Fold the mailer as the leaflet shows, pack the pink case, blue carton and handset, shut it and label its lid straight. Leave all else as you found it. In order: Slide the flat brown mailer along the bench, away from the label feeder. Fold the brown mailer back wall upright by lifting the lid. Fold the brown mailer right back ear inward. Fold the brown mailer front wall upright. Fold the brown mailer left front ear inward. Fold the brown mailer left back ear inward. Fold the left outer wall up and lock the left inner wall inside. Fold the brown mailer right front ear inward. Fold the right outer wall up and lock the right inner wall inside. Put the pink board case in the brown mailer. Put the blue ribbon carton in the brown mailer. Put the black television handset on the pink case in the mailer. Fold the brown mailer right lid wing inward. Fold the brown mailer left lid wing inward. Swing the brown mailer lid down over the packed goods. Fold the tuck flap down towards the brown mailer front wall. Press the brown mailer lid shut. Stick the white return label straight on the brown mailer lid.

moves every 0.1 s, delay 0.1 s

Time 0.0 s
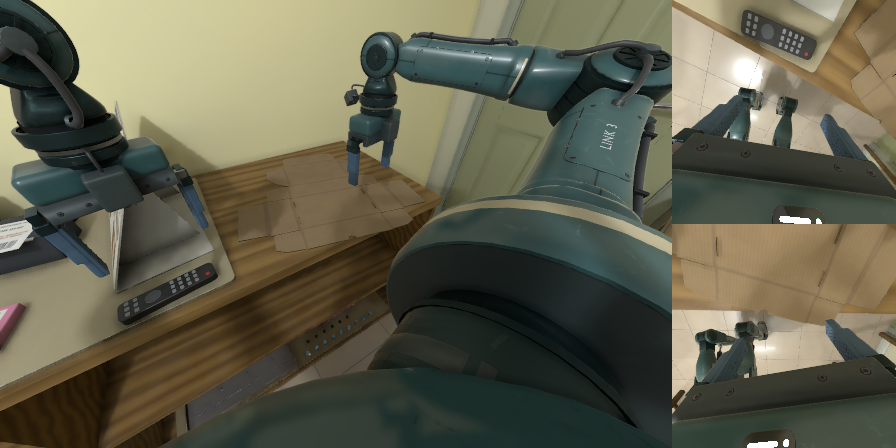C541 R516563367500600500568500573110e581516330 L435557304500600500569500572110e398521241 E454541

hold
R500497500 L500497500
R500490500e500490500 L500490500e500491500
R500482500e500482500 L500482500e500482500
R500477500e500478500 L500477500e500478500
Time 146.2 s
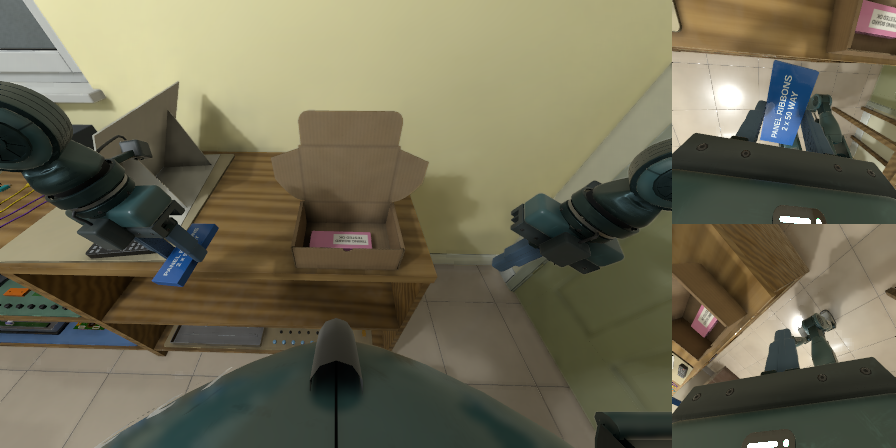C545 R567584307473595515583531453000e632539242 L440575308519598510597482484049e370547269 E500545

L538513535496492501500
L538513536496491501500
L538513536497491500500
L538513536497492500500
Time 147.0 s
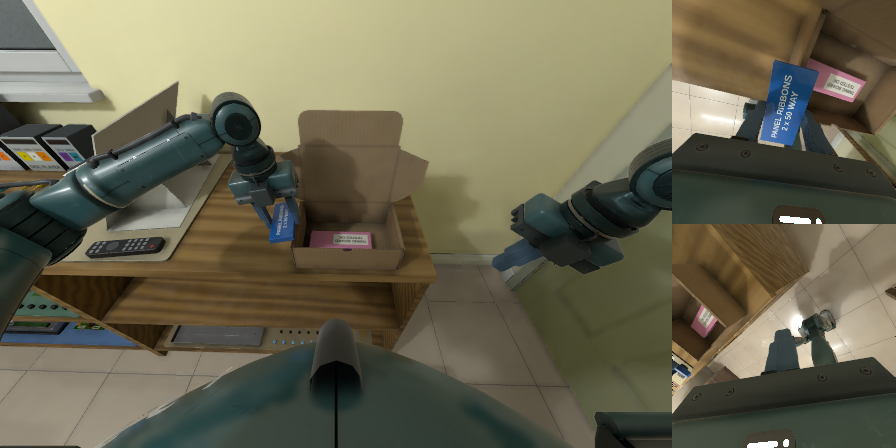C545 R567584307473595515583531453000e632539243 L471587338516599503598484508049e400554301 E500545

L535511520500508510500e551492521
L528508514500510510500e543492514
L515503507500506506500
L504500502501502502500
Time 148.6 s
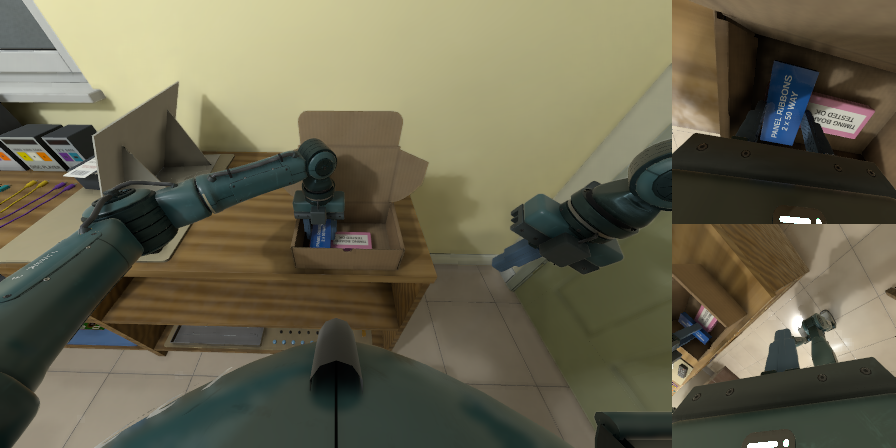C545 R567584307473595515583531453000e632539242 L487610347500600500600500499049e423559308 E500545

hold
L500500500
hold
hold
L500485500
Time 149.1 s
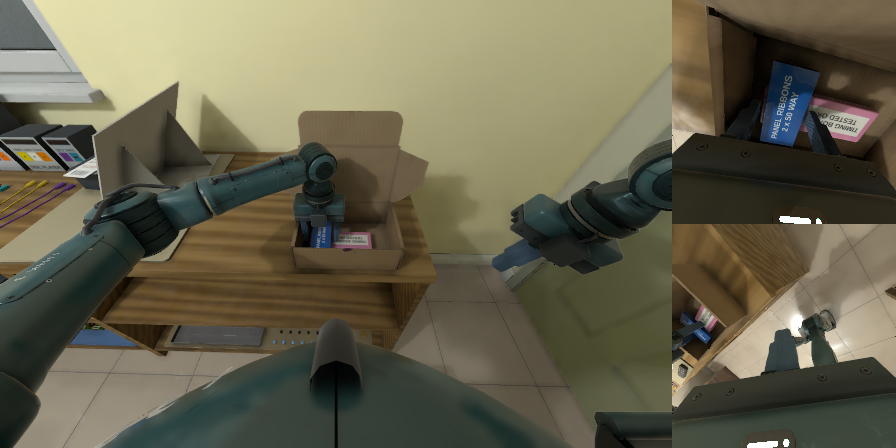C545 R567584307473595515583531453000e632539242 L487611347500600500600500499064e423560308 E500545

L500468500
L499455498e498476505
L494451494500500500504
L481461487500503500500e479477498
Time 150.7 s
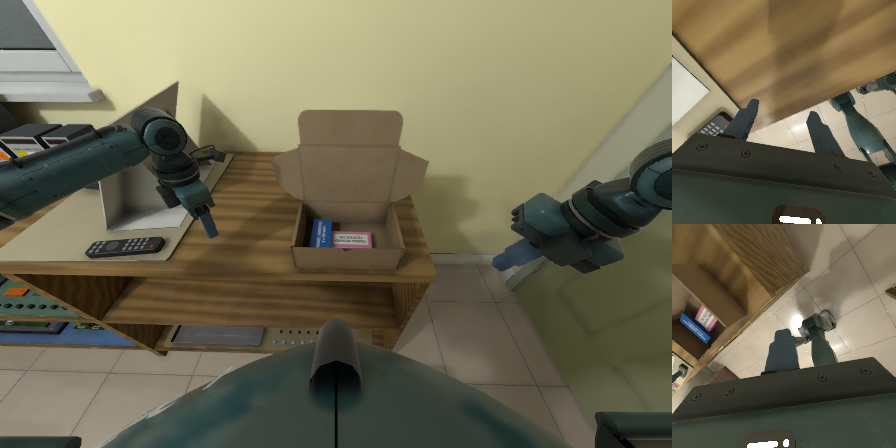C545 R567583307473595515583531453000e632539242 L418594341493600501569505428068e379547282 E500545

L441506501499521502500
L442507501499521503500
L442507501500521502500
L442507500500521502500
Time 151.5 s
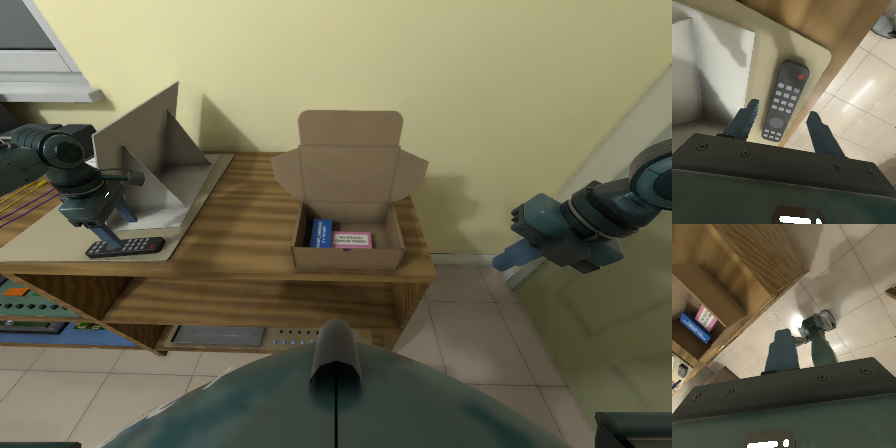C545 R567584307473595515583531453000e632539242 L369600341489599505516506401068e368545264 E500545

L493500500500502500500
L500500500500501500500
hold
L501502500
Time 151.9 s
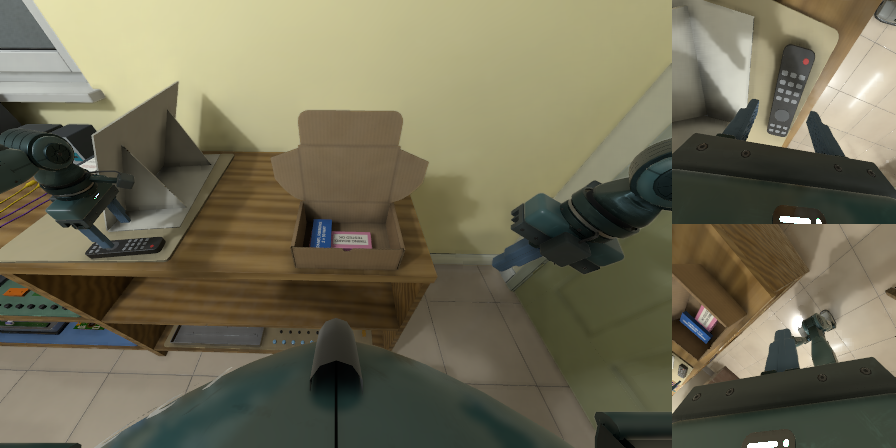C545 R567584307473595515583531453000e632539243 L366600341489599505512507401068e368545263 E500545

L502508501
L502516501500501500500
L502521501
L502523500500501500500
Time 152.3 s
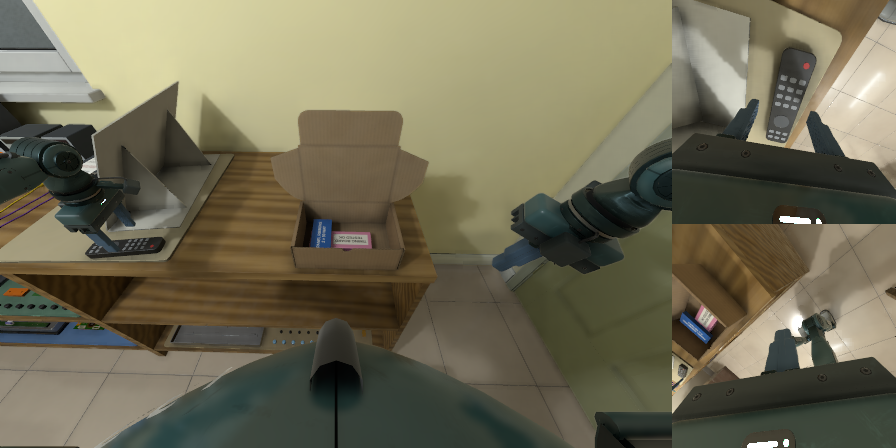C545 R567584307473595515583531453000e632539242 L366605341489599505511507401068e368546264 E500545

L501519500
L500514500500500500496
L500507500
hold
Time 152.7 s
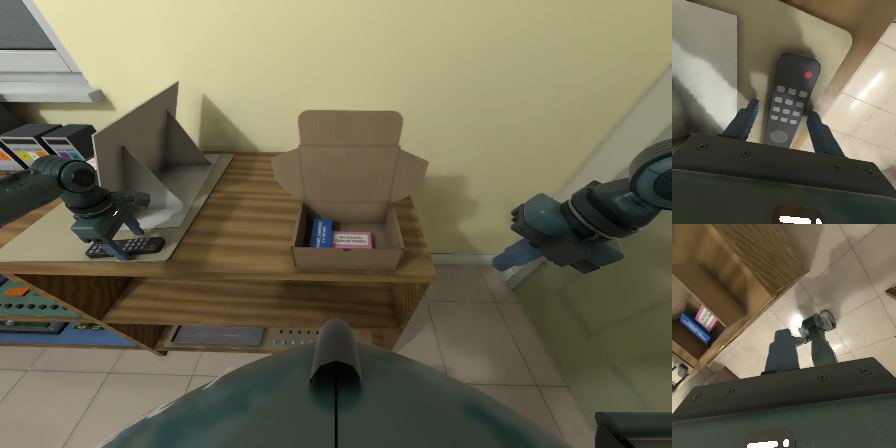C545 R567584307473595515583531453000e632539243 L367613341489599505511506401064e368548264 E500545

L500500500501500500496
hold
L500500500500500500496
hold
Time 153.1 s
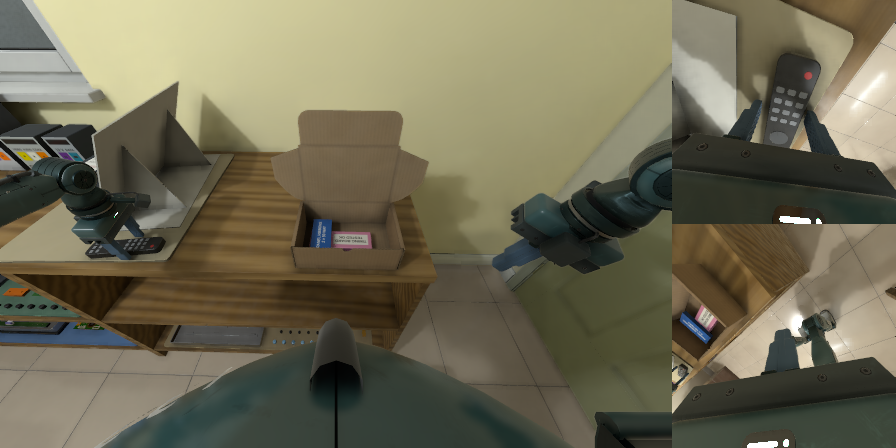C545 R567584307473595515583531453000e632539243 L367613341489599506511507401057e368548264 E500545

L500500500500500500496
hold
L500500500500500500496
hold
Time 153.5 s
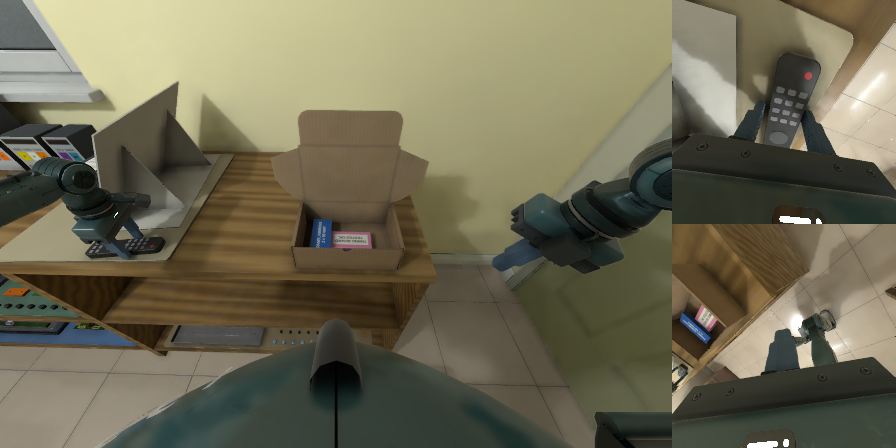C545 R567584307473595515583531453000e632539243 L367613341489599506511507401049e368548264 E500545

L500500500500500500496
hold
L500500500500500500496
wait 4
L501484500
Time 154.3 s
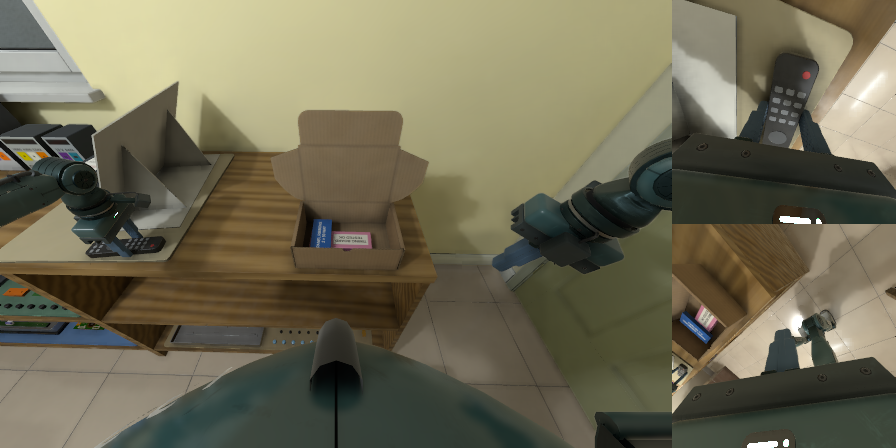C545 R567584307473595515583531453000e632539243 L367613341489599506511507401044e368548264 E500545

L506470500
L524471500500501501500
L543480500
L554486500e505496513
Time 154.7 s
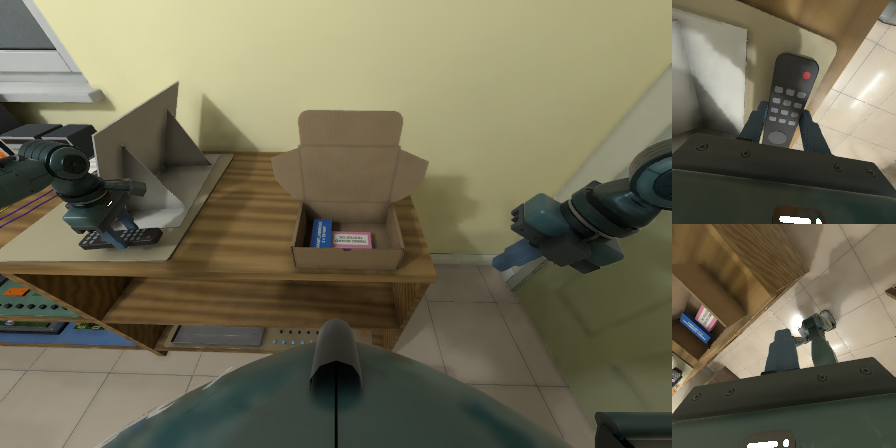C545 R567584307473595515583531453000e632539243 L371604341489599506510507401044e368547264 E500545

L559489499500501501500
L562491499
L562492499
L561491500500501500500
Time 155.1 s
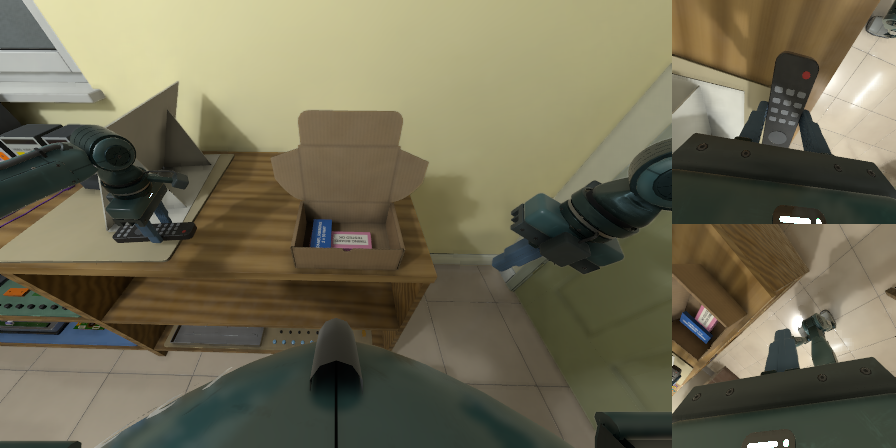C545 R567584307473595515583531453000e632539243 L397598341487599506509507401044e371546271 E500545

L561491500500501501500
L561491499e525498534
L561491499500501501500
L561491499
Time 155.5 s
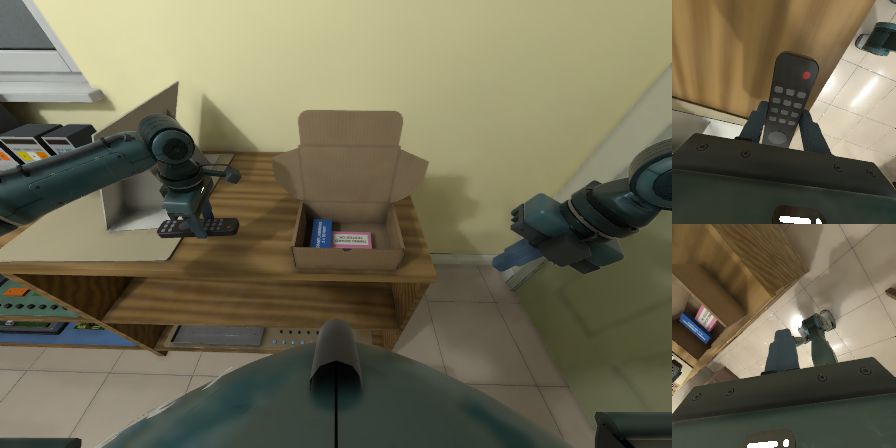C545 R567583307473595515583531453000e632539243 L428594341486599506508508401044e383546288 E500545

L561492499
L561492499500501501500e540490532
L561491499e545482531
L561491500500501501500e546479527
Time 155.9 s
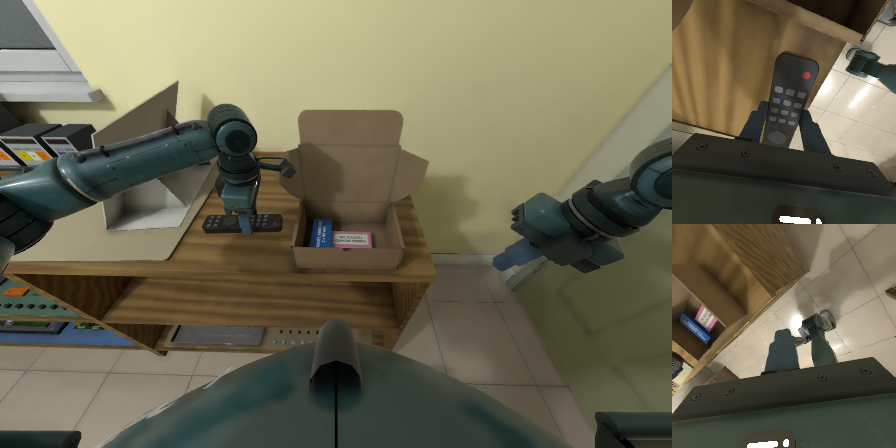C545 R567584307473595515583531453000e632539243 L455591340484599506506507400044e401543302 E500545

L559492500500501501500e550484522
L553493500500504503500e550482518
L547496501500506505500e548484513
L548502507500505504500e552493510
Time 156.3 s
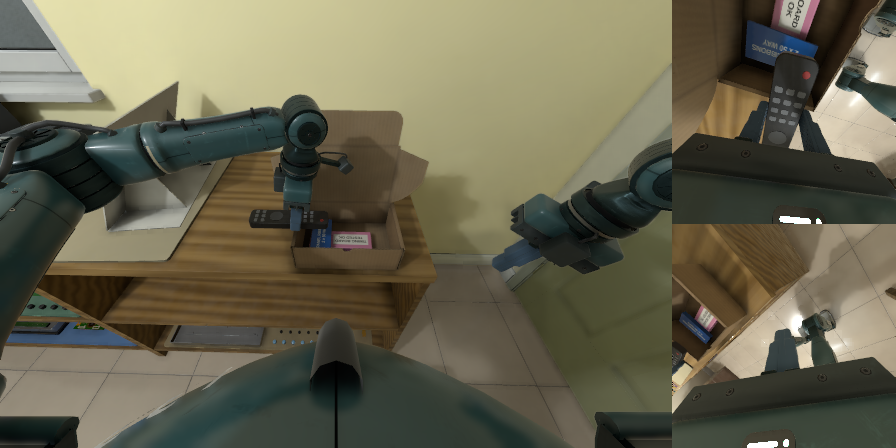C545 R567584307473595515583531453000e632539242 L477587340481598506503507400044e418537309 E500545

L550508513500503502500e556502507
L545510513e550505503
L535508510e539503500
L519505506
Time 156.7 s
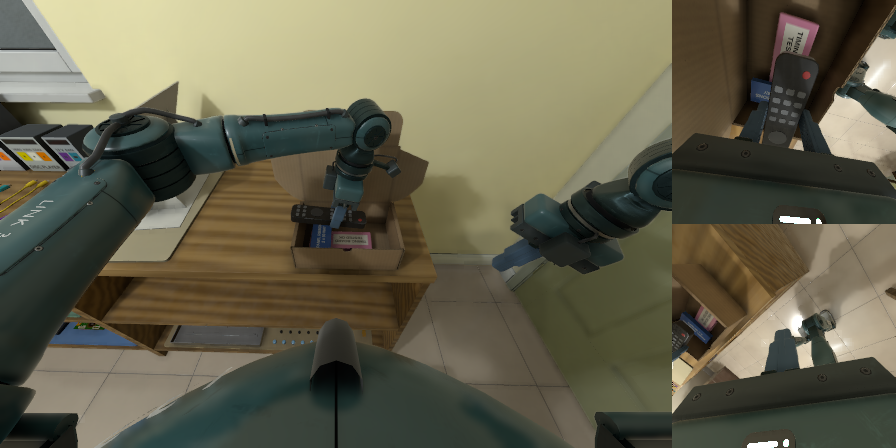C545 R567584307473595515583531453000e632539242 L498590345477597507498506400044e441536313 E500545

L506502502
hold
hold
hold
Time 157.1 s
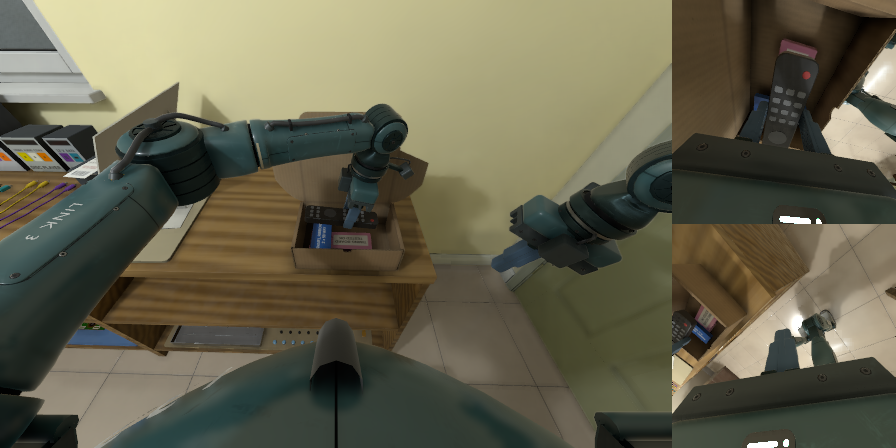C545 R567584307473595515583531453000e632539242 L503592346478597507498507400044e447537312 E500545

hold
L500505500498500500500
L500512500496500500500
L501522500496500500500
L500528501
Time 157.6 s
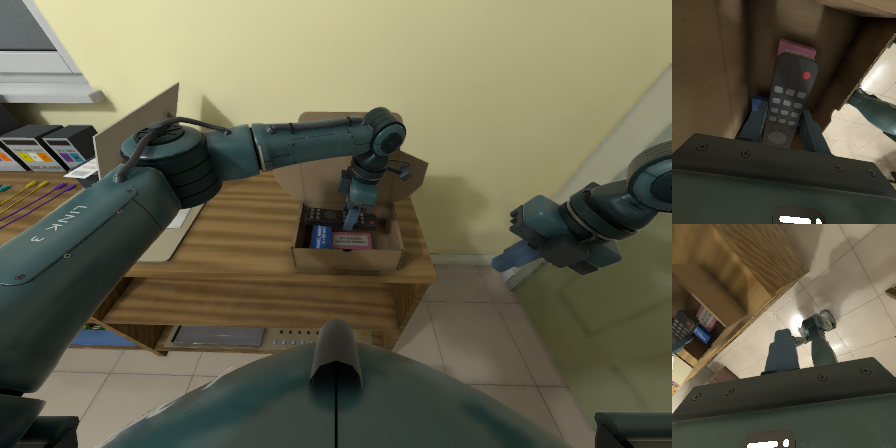C545 R567584307473595515583531453000e632539242 L503594346478597504498504400044e448539312 E500545

L500527500
L500522500
L500515500
L500510500501500500514
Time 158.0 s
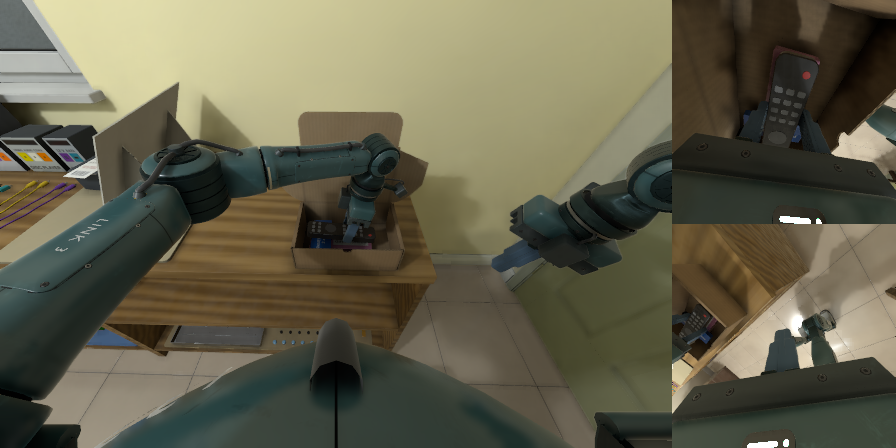C545 R567584307473595515583531453000e632539242 L503606346478598503498502400044e449545312 E500545

hold
L500501500
hold
hold
